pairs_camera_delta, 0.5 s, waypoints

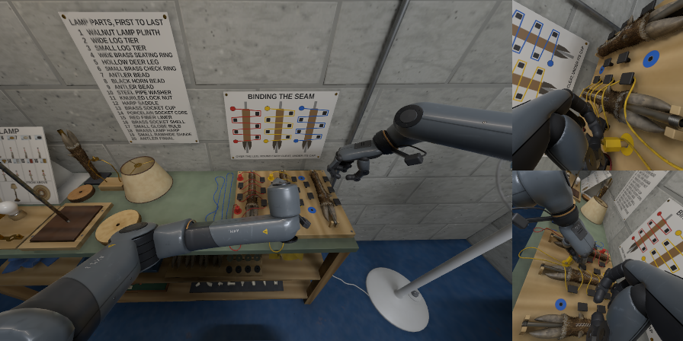R 271 24 537, 0 76 64, -90 -29 34, 4, tips 18 32 107, 25 60 109, 6 44 75, -13 40 67. L 63 110 619, -33 52 79, -46 64 -62, 0, tips 16 -40 107, 24 -50 109, 6 -45 63, -14 -43 56. Base. Head 0 40. Camera 1286, 0 -77 -64

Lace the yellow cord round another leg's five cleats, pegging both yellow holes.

R: position x=+0 y=+0 z=+0 grip=+1 thumb thumb_x=+0 thumb_y=+0 thumb_z=+1 index index_x=+1 index_y=+1 index_z=+1 middle middle_x=+0 middle_y=-1 middle_z=+1 ring ring_x=+0 ring_y=+0 ring_z=+0 | L: position x=+1 y=+0 z=-1 thumb thumb_x=+2 thumb_y=-7 thumb_z=-3 index index_x=-1 index_y=+7 index_z=-4 middle middle_x=+0 middle_y=+0 middle_z=+0 ring ring_x=+0 ring_y=+0 ring_z=+0 | base forward=+0 left=+0 turn_left=+0.0 | head pan=-0.7 tilt=+0.0
